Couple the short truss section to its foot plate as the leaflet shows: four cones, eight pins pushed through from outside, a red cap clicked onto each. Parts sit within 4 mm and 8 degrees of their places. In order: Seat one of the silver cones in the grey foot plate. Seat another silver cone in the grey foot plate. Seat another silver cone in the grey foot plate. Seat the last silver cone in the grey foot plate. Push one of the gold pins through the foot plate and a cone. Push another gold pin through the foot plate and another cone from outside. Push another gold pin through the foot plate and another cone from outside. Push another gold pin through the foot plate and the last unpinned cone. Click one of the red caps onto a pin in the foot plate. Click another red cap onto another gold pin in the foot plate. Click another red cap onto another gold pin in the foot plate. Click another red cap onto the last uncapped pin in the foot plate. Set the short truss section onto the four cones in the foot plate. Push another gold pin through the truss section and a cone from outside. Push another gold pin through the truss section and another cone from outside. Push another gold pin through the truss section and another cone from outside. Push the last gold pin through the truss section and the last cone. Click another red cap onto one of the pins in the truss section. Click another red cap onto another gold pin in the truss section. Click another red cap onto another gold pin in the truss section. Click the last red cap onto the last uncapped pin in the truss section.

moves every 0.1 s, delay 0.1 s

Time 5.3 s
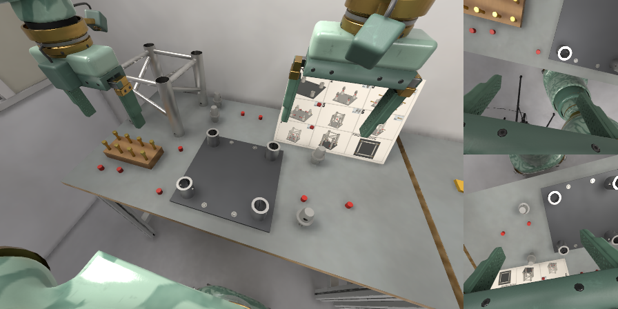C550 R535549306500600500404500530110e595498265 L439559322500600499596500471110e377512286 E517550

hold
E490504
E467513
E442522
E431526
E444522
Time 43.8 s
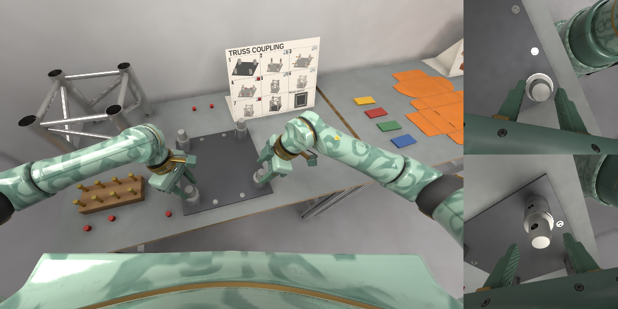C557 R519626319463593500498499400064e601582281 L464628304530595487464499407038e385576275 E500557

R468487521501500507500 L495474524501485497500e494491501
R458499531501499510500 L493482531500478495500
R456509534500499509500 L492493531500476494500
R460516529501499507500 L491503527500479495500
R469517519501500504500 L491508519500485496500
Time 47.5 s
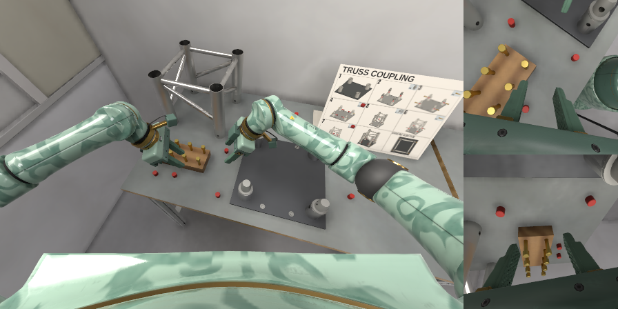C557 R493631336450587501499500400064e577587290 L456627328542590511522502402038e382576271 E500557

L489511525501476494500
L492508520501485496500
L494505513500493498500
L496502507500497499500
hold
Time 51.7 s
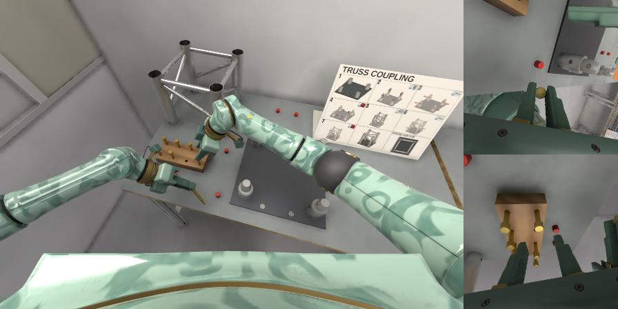C557 R468631336450587500501500400038e555585294 L466638305570572498571431485015e378581256 E500557

hold
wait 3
R499500500
hold
hold
hold
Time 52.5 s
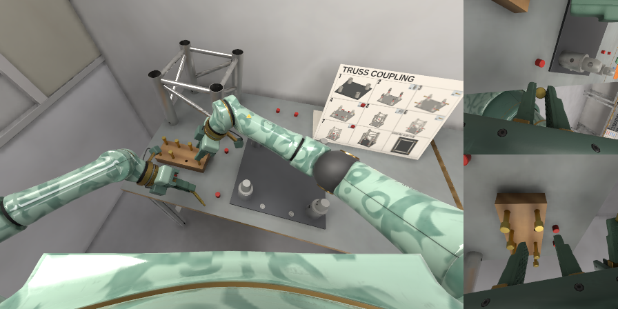C557 R468631336450587500501500400038e554585294 L466638305570572498571431485015e378581256 E500557

R499507499501501500500
R498515499
R497519499
R496518499
R497513499
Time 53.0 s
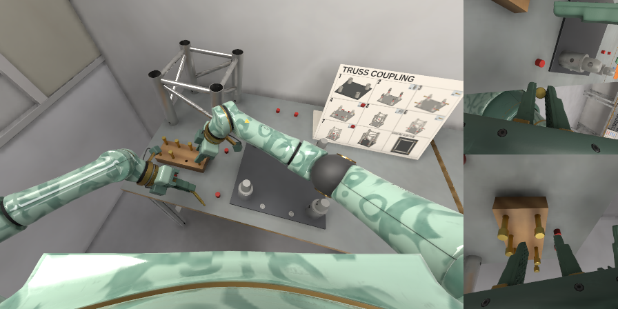C557 R466638336450587500500500400038e552587292 L466638305570572498571431485015e378581256 E500557

R498509500
R499504500
hold
hold
hold
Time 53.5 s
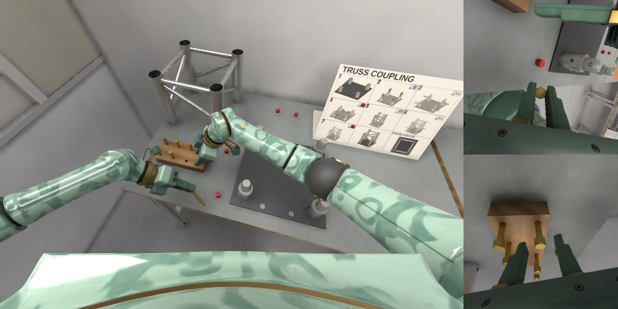C557 R465641336450587501500501400038e551588291 L466638305570572498571431485015e378581256 E500557

R500500500500500500462
hold
hold
hold
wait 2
R500491499 L503498504497496498500
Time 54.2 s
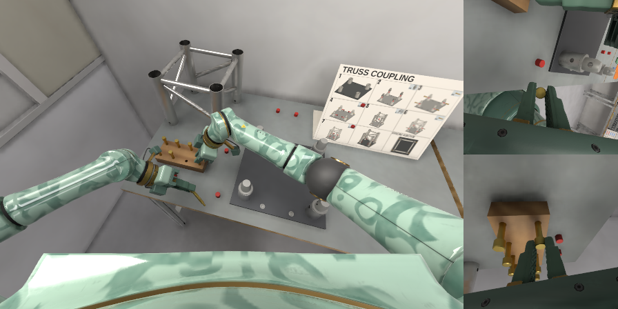C557 R465641336450587501500500400014e550588291 L466638305570571498571431486015e378581256 E500557

R500482499 L505498509494492497500
R501475500 L506499512488484494500
R501472500 L506500513482477492500
R504475500501499500500 L507503512479475489500
R511480500502496501500 L508505512478476487500
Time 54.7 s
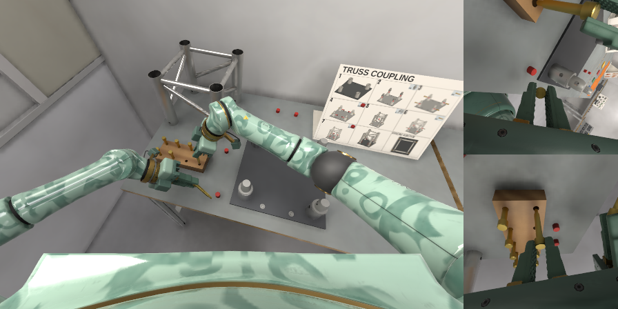C557 R467628336450587501501502400014e554584295 L469639311579561505557424530015e381584256 E500557

R526483501505491503500 L509508512477479485500
R542484501509486504500 L511510512476482483500
R555483500514482507500 L512516511477486483500
R561483497518480510500 L512519509481489485500
R564484494521479513500 L514517504487493490500
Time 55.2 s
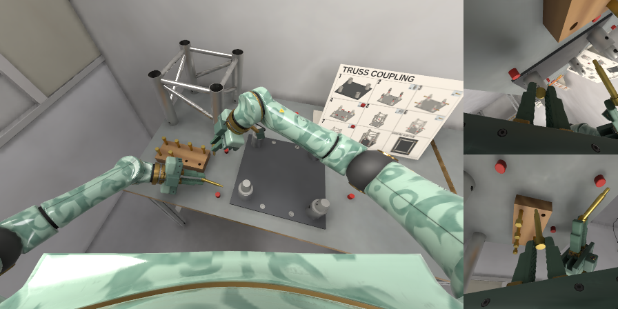C557 R492619336439579506527528408014e580584291 L475647317591540508522434571015e390594256 E500557

R563485492523479514500 L516512499494496496500
R560486490525480514500 L515505497
R557488488527482514500 L513501497
R551490487526485513500 L508499497500500500500
R546493487525487511500
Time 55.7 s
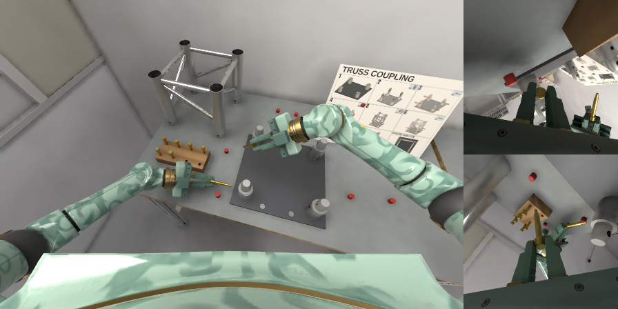C557 R521613330419557515539571442014e610583268 L481649316592539509520435574015e395598256 E500557

R543495487525488508500 L500500500
R541496486524489506500e523493461
R540498484524489504500
R539500483524489502500
R539502482525489499500
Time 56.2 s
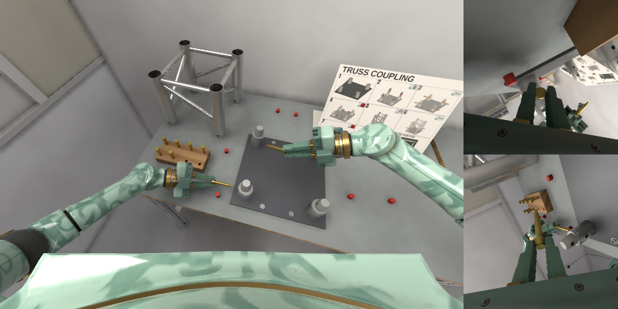C557 R541612323412544519540590482014e623578249 L481649316592539509520435574015e395598256 E500557

R540504481525489497500
R540507479524488495500
R540509478525486494500
R540512476525485492500
R539514475525485491500
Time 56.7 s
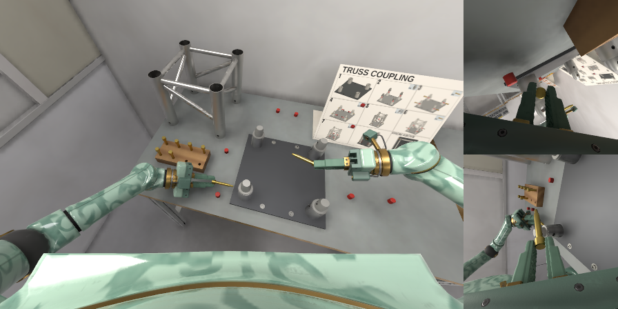C557 R562615312412543519547582533014e630568236 L481649316592539509520435574015e395598256 E500557

R539517474525485490500e507484481
R540519473525484490500
R539522472524484491500
R538525472523484492500
R536527473522485494500
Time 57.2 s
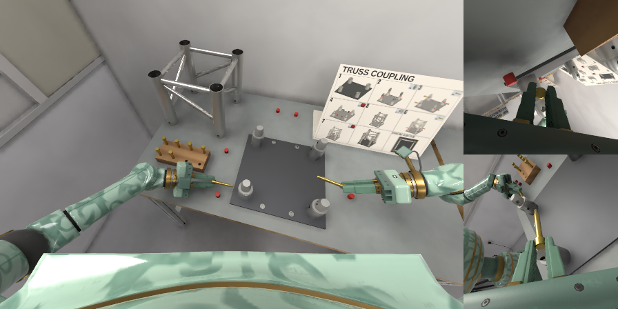C557 R583626298415550516543549576014e632562227 L481649316592539509520435574015e395598256 E500557

R534528474520486496500
R532532474518488497500
R530535475517490498500
R523534478513493499500
R515530484508496499500
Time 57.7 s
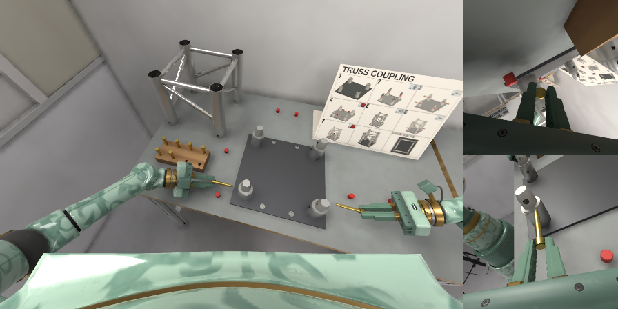C557 R598642285414549515528520594014e629569223 L481649316592539509520435574015e395598256 E500557

R503521491
R492512498501499499500
R487506501
R487501502500500500500
R492499502
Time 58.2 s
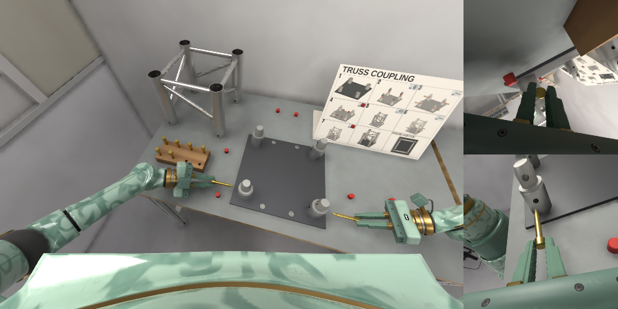C557 R595648284414549514526517595014e627574223 L481649316592539509520435574015e395598256 E500557

hold
hold
hold
R498500501500500501500 L502500497
R495500503 L505500494499501501500
R493500503 L507500494
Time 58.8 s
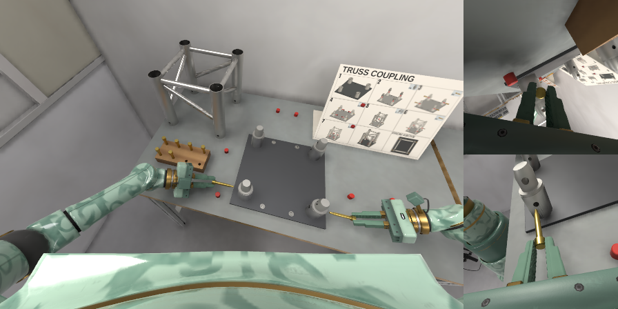C557 R593648285414549515526517595014e626574224 L483649315592539509521436574015e395598256 E500557

R492500502 L508499497
R491500502 L510499497
R491499502 L510500497
R490499503 L511500497
R489499503 L511499497
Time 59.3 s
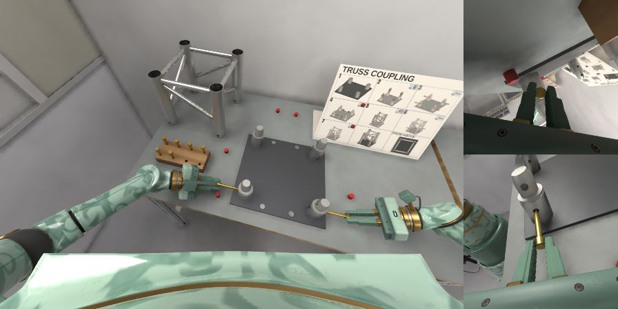C557 R588648286414549515526517595014e626575223 L488649313591540508521436574015e397599257 E500557

R490500502 L510499497
R492500501 L509499497
R495499501 L506500498
hold
hold
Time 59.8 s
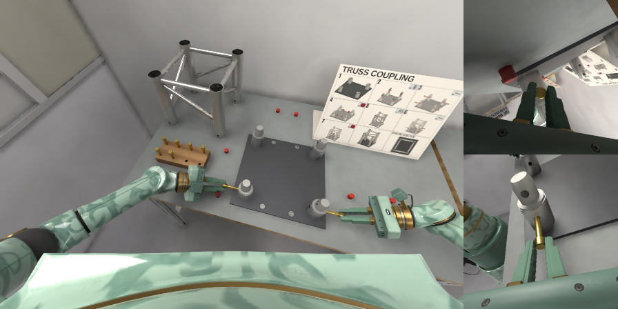C557 R585648287414549515526517595014e625576223 L491649312591540508521436574015e398599257 E500557

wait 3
L499499499
hold
hold
R493500501 L506500498
R487500503 L512500496
R485500504 L515499495
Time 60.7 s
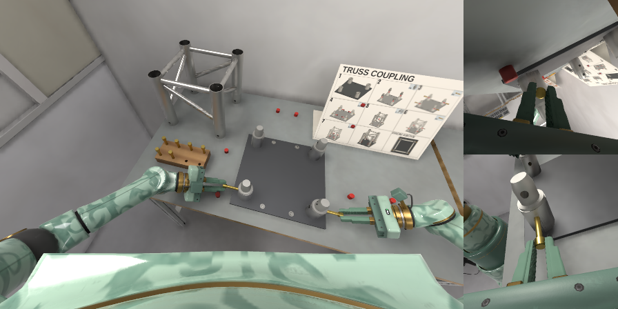C557 R583648287414549515526517595014e625577223 L493649312591540508521436574015e399600257 E500557

R485499504 L515499495
R486499503 L513500496
R488499503 L512499496
R491500503 L510499496
R492500502 L508500497
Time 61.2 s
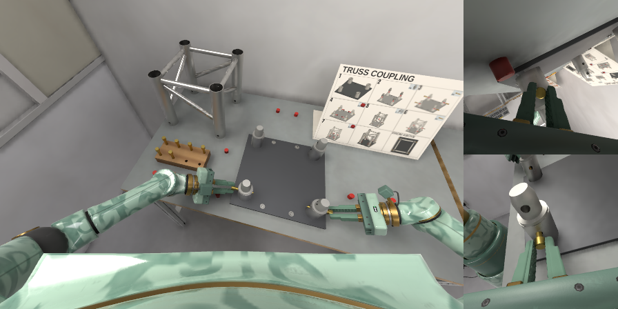C557 R576648290414549515526517595014e624579223 L500649310591540508521436574015e402601258 E500557

hold
hold
L500499499
hold
R499500500500500500517 L500499499500500500516
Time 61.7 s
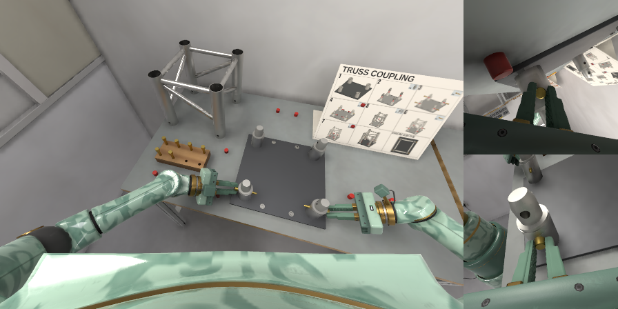C557 R575648290414548515526517595014e623579223 L502649309591540508521436574015e403601258 E500557

hold
hold
hold
R501499499 L498500500
R507497498 L492498501
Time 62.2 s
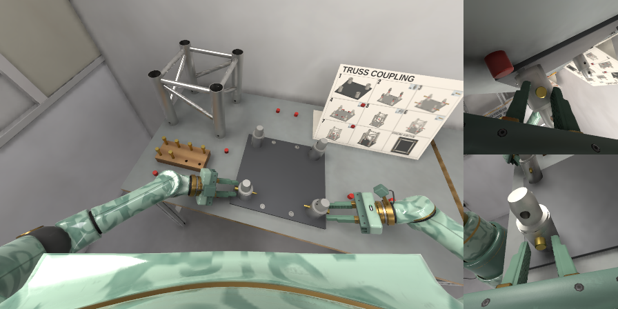C557 R575648290414548515526517595031e623579223 L501649309591540508521436574031e402601258 E500557

R514495497499500500507 L483496501500500500507
R518494499498501500500 L472494502
R517492503496503500500 L464493503
R510488514489507500500 L458490503
R503485524482511501500 L453488504
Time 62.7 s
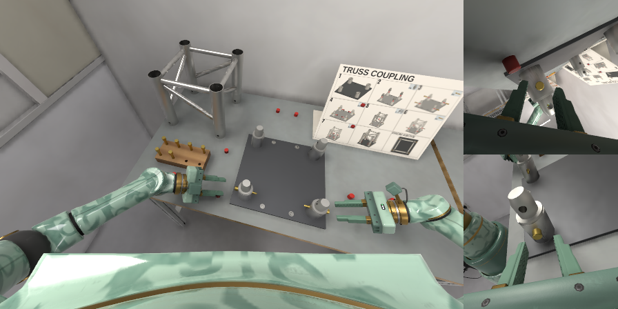C557 R582644292414550515531525592038e626575225 L486646311591540509521436574038e393597255 E500557

R494485529478515502500 L447485506
R488488529476519503500 L443481508
R485489527475521504500 L441476512
R483490525475522505500e496507506 L443474515503500500500
R481492523476523507500 L451474519513496500500
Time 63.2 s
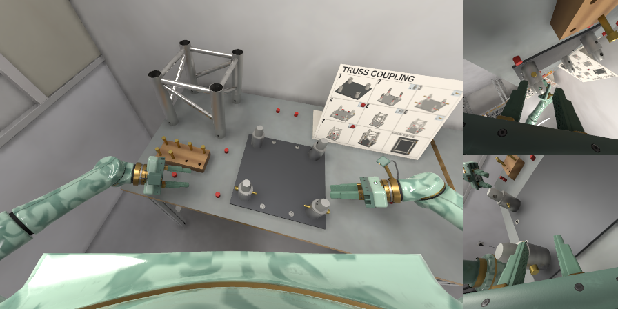C557 R576638306417552520553562558038e626576231 L456635316591540510521435573038e379584251 E500557

R480493521476523508500 L460476522522491500500
R480494518477522508500 L470481521525484499500
R479495517477522508500 L475484521525478499500e503511461
R478496515477521508500 L477488520523474502500e511517456
R477496514477519507500 L477491518520472506500e514517459
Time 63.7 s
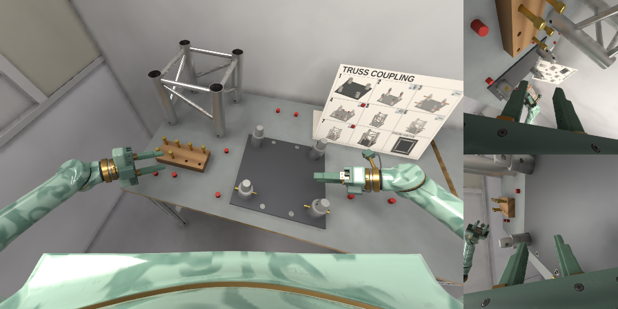C557 R564635317420552531554584498038e624580234 L439625328578528555504409541038e377585234 E500557

R477497513478517507500 L479494515519476513500e507507471
R476498513478517506500 L482496513518482521500e498496486
R475498512478515505500 L486497512517489527500
R473499512477513504500 L491499510517495530500
R470500511476512502500 L493499508517500531500
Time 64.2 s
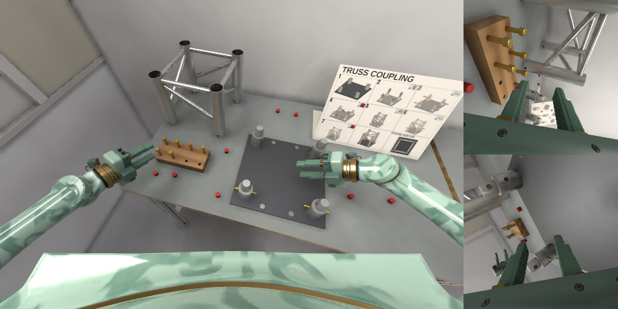C557 R552635323423556531540580455038e621583243 L432623334553532579533407515038e373580231 E500557

R468500511476511500500 L493500506516503531500
R463499512475511498500 L492501505516504532500
R458499513474511495500 L493502505516504531500
R452500515473511492500 L494502506515505531500
R446499517473512491500 L495503507515505531500
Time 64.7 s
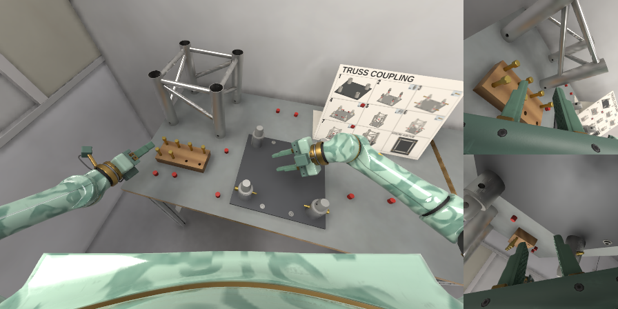C557 R527635331433573513530542415038e609588263 L428624338539533586582445484038e367569243 E500557

R442498519476513490500 L495504508516504531500
R441497520479514490500 L496505510516503531500
R441495520483515491500 L496508514514500528500
R439494521486515493500 L498512520512498525500
R440495521489513495500 L502515526508498516500
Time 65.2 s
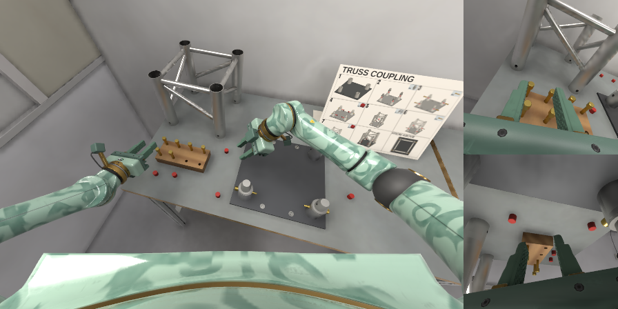C557 R498633341446584501512509401038e579587289 L426628345527527592596493474038e371575247 E500557

R443495520492511496500 L505516529
R449495516496508498500 L505512524
R458495511498504499500 L503507516500500500500
R471497507500502500500 L502502507
R482498504
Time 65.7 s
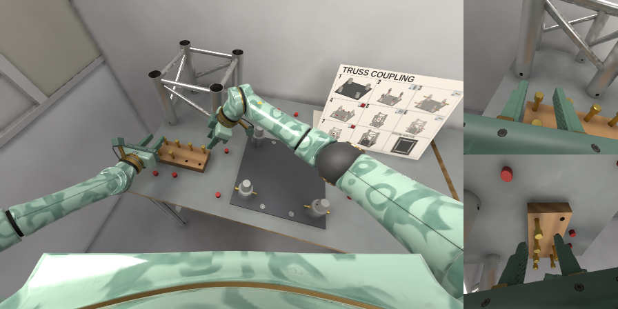C557 R474631348450587499501499400038e552580297 L428633355525526593597500474038e379583253 E500557

R492499502
hold
hold
hold
R499508499 L503506504498500501500
R497517499 L505512509497500501500
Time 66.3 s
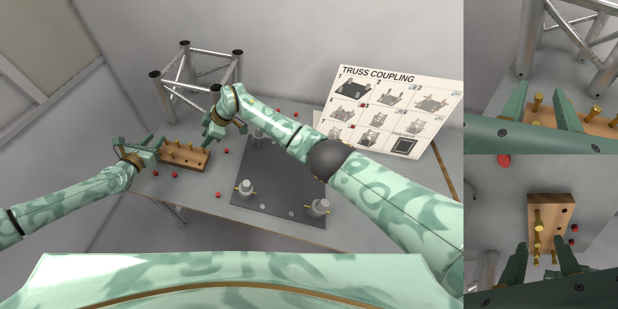C557 R472631349450587500500500400038e550580297 L428634355525526593597500474038e379583254 E500557

R495521500 L506516512498500501500
R495519500 L505515512499500501500
R496514499500501500500 L503512509
R498508500 L501507505
R499504500500500500500 L501503502
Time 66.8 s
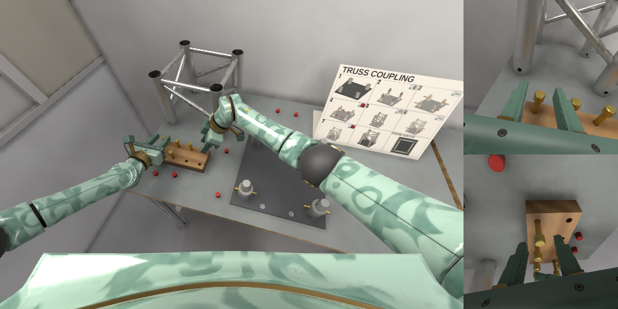C557 R469641349450586500500500400038e544581295 L431641361525529592597501474038e385588258 E500557

L500501500
hold
hold
R500499499500500500462 L500499500500500500462
hold
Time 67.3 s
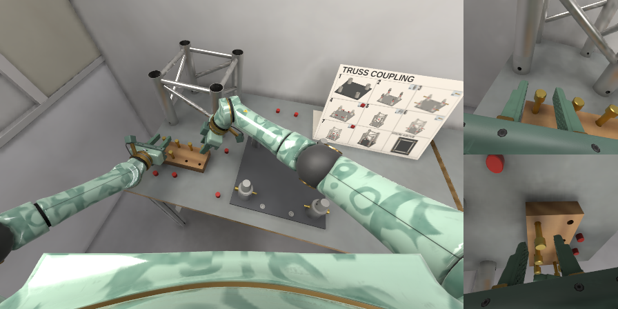C557 R469641349450586500500500400038e544581295 L431642361525529592597501474037e385588258 E500557

hold
R501500500
hold
hold
hold
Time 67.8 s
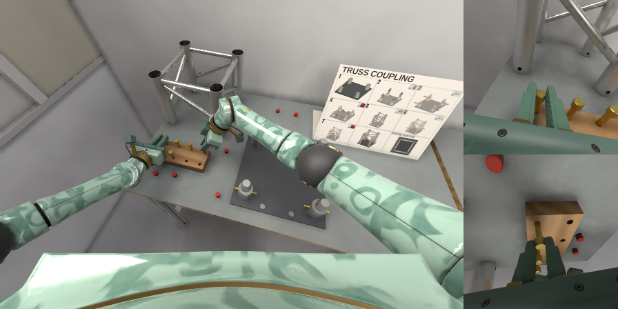C557 R469641349450586500500500400014e544581295 L431642362525529592597501474015e385588258 E500557

R500492500 L501492499
R500483500 L501483500
R500474499 L501475501
R501471499e509497505 L501470500
R505471499502498500500 L502466499500500499500
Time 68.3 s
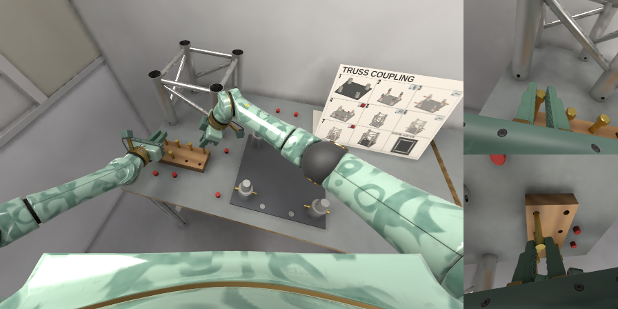C557 R469632349450587500500500400014e548580297 L431632362524529592597500474015e380582259 E500557

R511475498504495501500 L505465496499500498500
R525478497510489501500 L513467489497499493500
R539480495516483501500 L521473481494498487500
R548483493521478501500 L530483472490496480500
R551486493524475500500 L536492465487495474500
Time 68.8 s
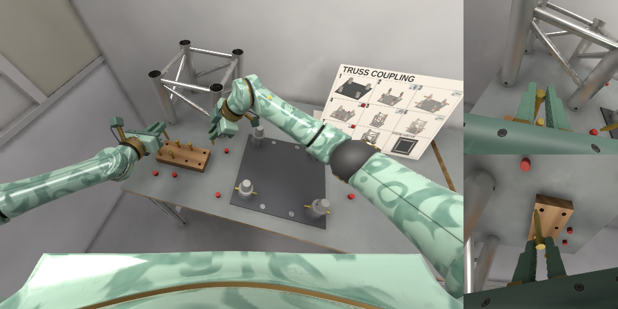C557 R487620347447584510527528408014e569581296 L441617352527534590595475481015e374574259 E500557

R549488494526474499500 L537503463486493471500
R546488495526474498500 L533511465485492470500e509521487
R544488496527475497500 L527517469487493475500
R543487496527475496500 L520518474491495482500
R543486496527476494500 L514516481495497489500
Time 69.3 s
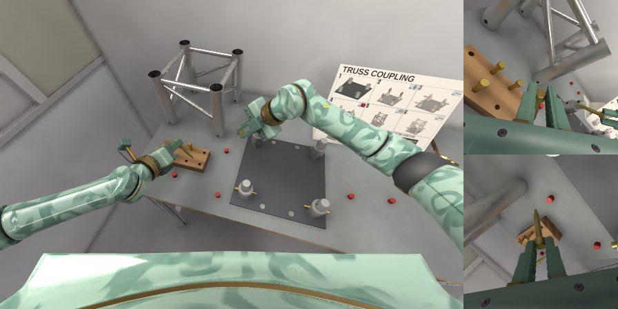C557 R512613345444578526564561453014e597578287 L456624336533540585576435502015e378583253 E500557

R543486496525478494500 L508511487497498495500
R541486496521482495500 L503505493
R537488497515487496500 L501501498
R527492498508492497500 L500500500
R517494499504497499500
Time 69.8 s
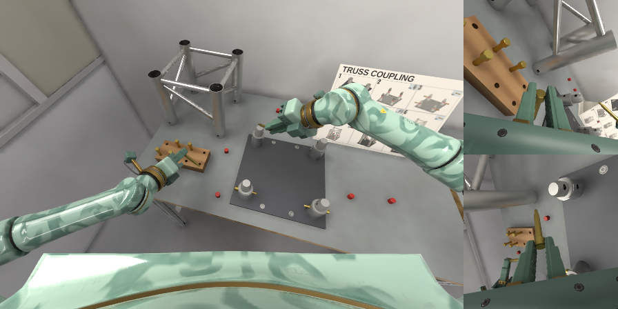C557 R529607343442574533576564488014e615570276 L457626333533541585574433504015e379585251 E500557

R508496500
R503499499500500500500
hold
R500500500
hold
hold
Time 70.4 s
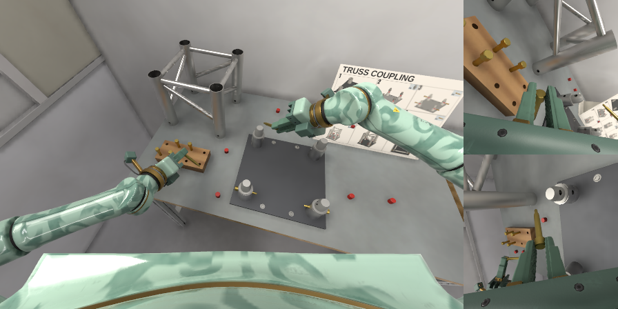C557 R532607343442574534576564490014e616570274 L457626333533541585574433504015e379585251 E500557

B502496501
B507486501
B514473501
B520463500
B522459500
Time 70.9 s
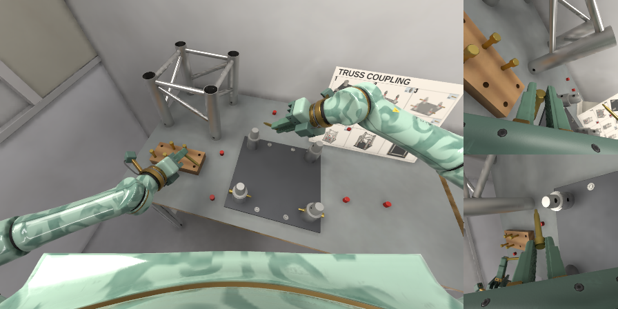C557 R532607343442574534576564490014e616570275 L457626333533541585574433503015e380585251 E500557

B520462501
B516469501
B509482501
hold
hold
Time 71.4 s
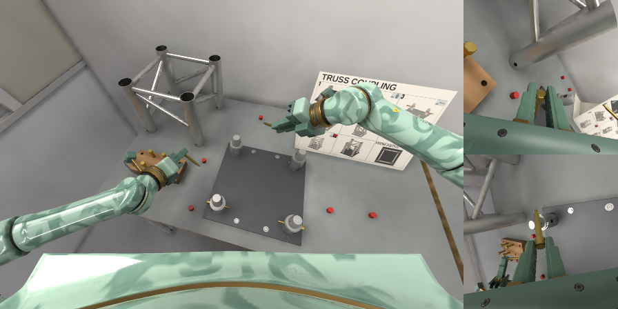C557 R531607343441574534576565489014e615569274 L457626333533541585574433504015e379585251 E500557

hold
hold
hold
hold
hold
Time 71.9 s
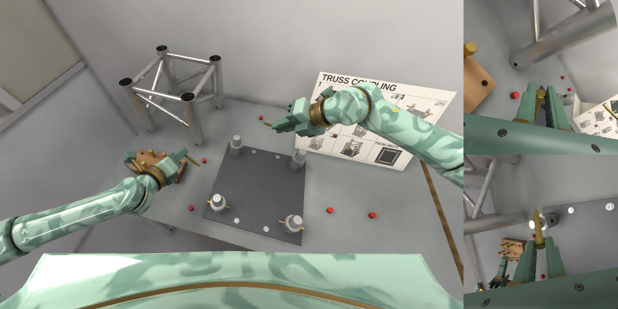C557 R531607343442574534576565490014e616570274 L457626333533541585574433504015e379585251 E500557

hold
hold
R509500499 L498500491
R520500497501499500500 L495501481500500499500
R537500493503496500500 L490504471499499495500
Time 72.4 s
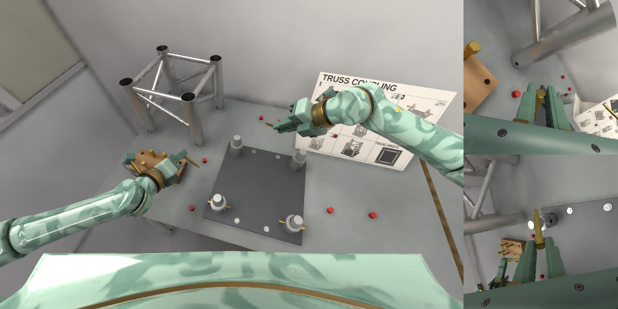C557 R536607343442574534576564490014e619568272 L456626329533541585574433504015e378584248 E500557

R549501489506492499500 L486508467498498490500
R553502488509488498500 L487511474498497484500
R548503488512486498500 L490514485498497481500
R540504489514485498500 L494516494497497479500
R534505490515485498500 L500517500495497479500
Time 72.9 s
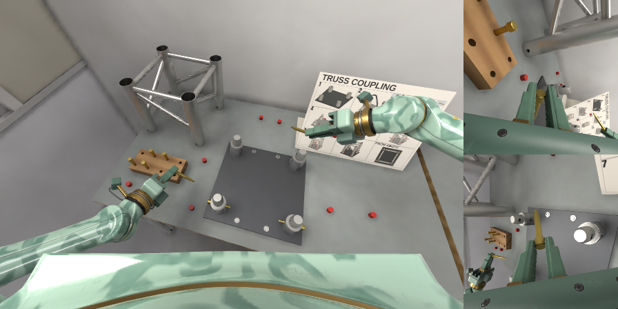C557 R560608337436569534577562518014e630559255 L451633319540535585552415510015e375583235 E500557

R531506490516485498500 L509519507491497479500
R527507491516485498500 L519521516487497480500
R526509491516485498500 L531518527485496482500
R524511491516486498500 L540514535486496486500
R523513492516485498500 L545508539488497490500
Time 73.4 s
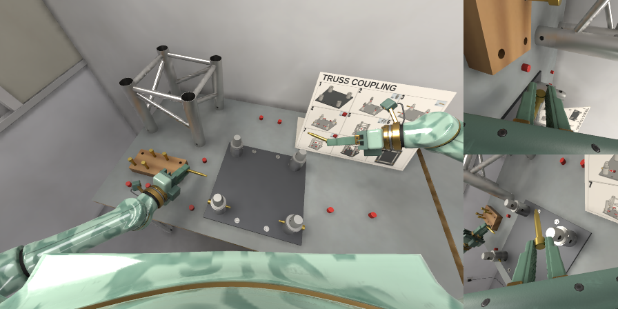C557 R576614332429561535568546557014e633555247 L466643332546538580517408534015e386594244 E500557

R523515492515484497500 L545504539491499493500
R523519491515484497500 L539501534495500496500
R524523491515483497500 L532499528497500498500
R525528492516482497500 L524499520
R525533494516483498500 L516499514499499499500
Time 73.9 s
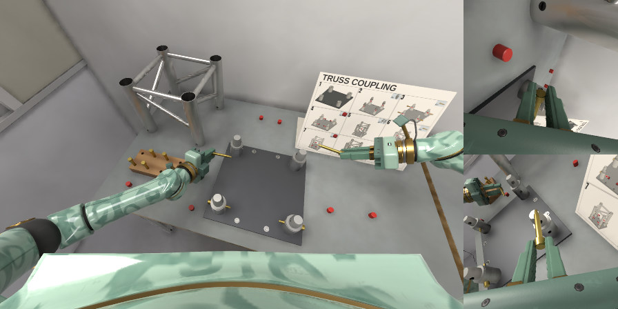C557 R588624328422555529550526583014e631562246 L482644346548541578512409541015e401598264 E500557

R523538496515484498500 L508499507
R520541498515485498500 L503499503500500500500
R512539501513488498500
R503536504511491498500
R490525507507494499500
